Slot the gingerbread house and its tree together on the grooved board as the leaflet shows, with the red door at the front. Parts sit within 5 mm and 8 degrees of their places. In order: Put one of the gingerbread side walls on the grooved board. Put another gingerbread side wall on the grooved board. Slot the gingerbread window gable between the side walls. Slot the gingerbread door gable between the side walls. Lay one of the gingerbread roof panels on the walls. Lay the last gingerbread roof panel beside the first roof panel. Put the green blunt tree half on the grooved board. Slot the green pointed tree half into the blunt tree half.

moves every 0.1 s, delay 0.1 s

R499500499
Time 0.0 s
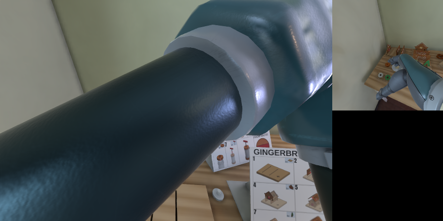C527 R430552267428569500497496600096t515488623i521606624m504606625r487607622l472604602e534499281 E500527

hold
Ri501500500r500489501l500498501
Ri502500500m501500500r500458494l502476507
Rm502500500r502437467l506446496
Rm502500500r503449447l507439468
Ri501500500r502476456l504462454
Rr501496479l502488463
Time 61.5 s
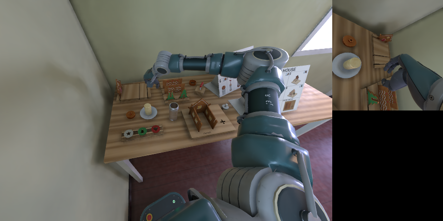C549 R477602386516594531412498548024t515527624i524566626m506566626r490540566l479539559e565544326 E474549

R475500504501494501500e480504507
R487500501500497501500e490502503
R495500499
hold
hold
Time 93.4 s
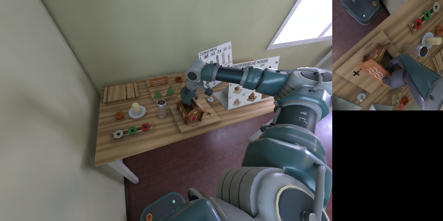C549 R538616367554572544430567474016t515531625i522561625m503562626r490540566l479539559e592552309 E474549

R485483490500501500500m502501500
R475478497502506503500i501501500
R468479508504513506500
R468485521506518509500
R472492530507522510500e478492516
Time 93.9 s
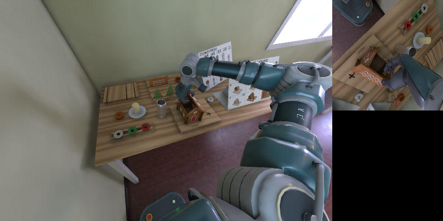C549 R529608367554573541426565483024t515527625i524566626m506566626r490540566l479539559e588549313 E474549

R476495532507524511500e480495514
R478496531508524512500e482497512
R480498529508523512500
R480497529508523512500
R479497530508524512500
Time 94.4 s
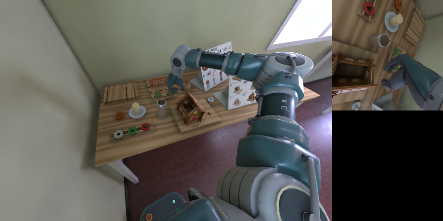C549 R516605383553580527416548524025t514527625i524566626m506566626r490540566l479539559e577546320 E474549

R479498532509524511500
R479498532508523511500
R479498532507521510500e474500511
R482498526506516507500
R487498519505510505500
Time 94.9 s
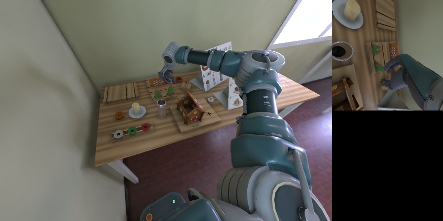C549 R504604400545588516427525564025t514527625i524566626m506566626r490540566l479539559e565547326 E474549

R494499509503505503500
R499499502
hold
hold
B501500500
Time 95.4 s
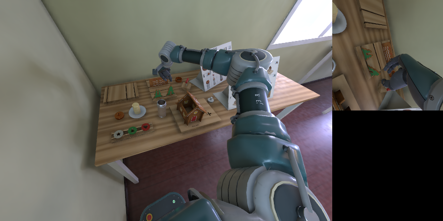C549 R501604405542589516433519571025t514527625i524566626m506566626r490540566l479539559e560547328 E474549

B507499500
B518497500
B529495500
B537494500
B539494500
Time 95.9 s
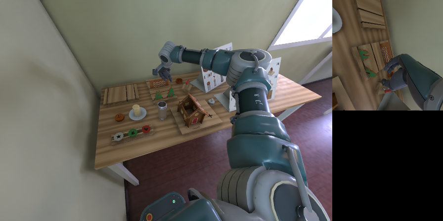C549 R500604406542589516433519571025t514527625i524566626m506566626r490540566l479539559e559547330 E474549

B536495499
R500497496 B527496499
B515498500
hold
hold
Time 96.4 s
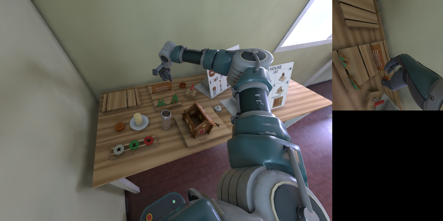C549 R501604404542589515433519571025t514527625i524566626m506566626r490540566l479539559e561547326 E474549

hold
hold
hold
hold
hold
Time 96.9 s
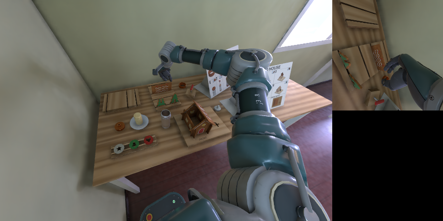C549 R501604405542589516433519571025t514527625i524566626m506566626r490540566l479539559e560547328 E474549

hold
R494504507502504502500
R487510517503510505500
R481517526505516508500
R479519530507521510500
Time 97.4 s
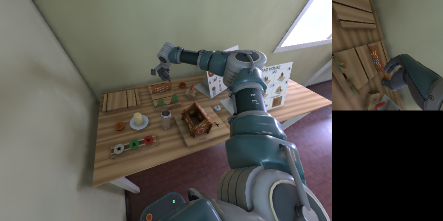C549 R498606409540591515437515576025t514527625i524566626m506566626r490540566l479539559e555549330 E474549

R479521528507522510500
R482520524507519509500
R488517516505513507500
R494513508503508504500
R498508503502504502500
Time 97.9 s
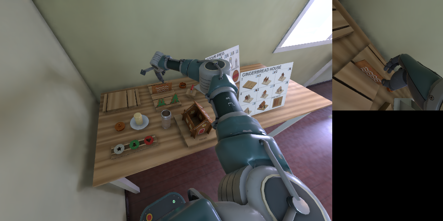C549 R488617423529595512465499594025t514527625i524566626m506566626r490540566l479539559e538557333 E474549

hold
R500500499501501500500
Re496499500
hold
hold
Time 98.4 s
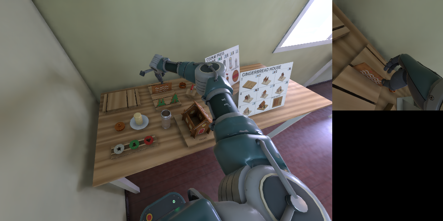C549 R488619425528595512469497595025t514527625i524566626m506566626r490540566l479539559e536558333 E474549

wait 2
R499499498
hold
R500503497
R501509496
R502515496501499500500
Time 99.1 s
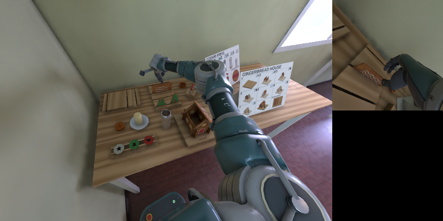C549 R488619425528595512469497595025t514527625i524566626m506566626r490540566l479539559e536558333 E474549

R501519496
R500518497
R499514498
R499509498
R500503498
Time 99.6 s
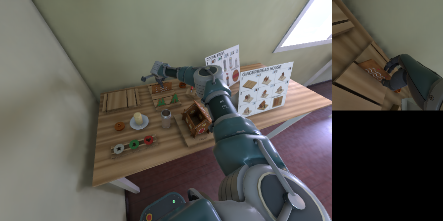C549 R488628424528595513468496595025t514527625i524566626m506566626r490540566l479539559e536562333 E474549

hold
hold
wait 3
R500499497
hold
hold
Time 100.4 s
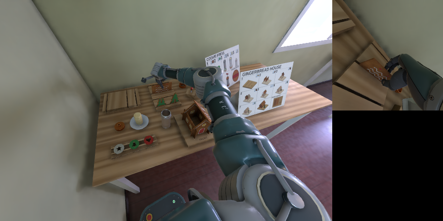C549 R488630424528595513468496595025t514527625i524566626m506566626r490540566l479539559e536563333 E474549

hold
Rt502515499i498492500m498491500
hold
Ri498492500m498490499
Ri498491498
Rt500503499m500494499
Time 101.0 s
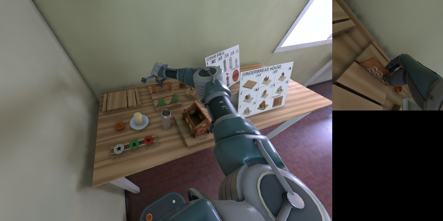C549 R488629424528595513468496595004t516539625i522558626m504557626r490540566l479539559e536563333 E474549

Rt500506498i499492498m501492498
Rt500509496i499489496m501491497
Rt500512495i499488496m501491496
Rt500516494i499486495
Rt500520492i500486494m500494495
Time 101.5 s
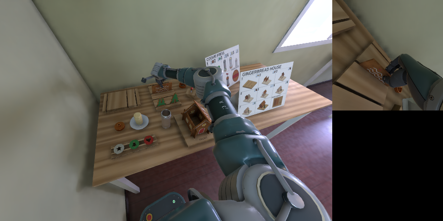C549 R488630424528595513468496595001t516536625i520553625m505553626r490540566l479539559e536563333 E474549

hold
hold
R499487497t498509498i497501499m500503501
R497474494500498500500t497513497i498502499m500505503
R491465482501493502500t498517496i498502499m500506503e520479500
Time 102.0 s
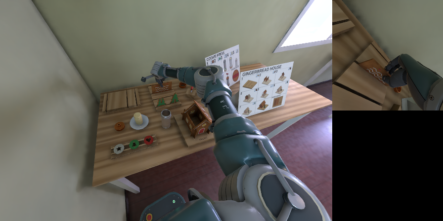C549 R488626423528595513468496595002t516537625i522554625m504555625r490540566l479539559e537562333 E474549

R484464466501486504500t499518495i497497498m500502502e532475497
R480464457501481505500t500517495i497490497m500496500
R478467453501479506500t500514494m500493498
R476469452502477507500
R475470451502475507500
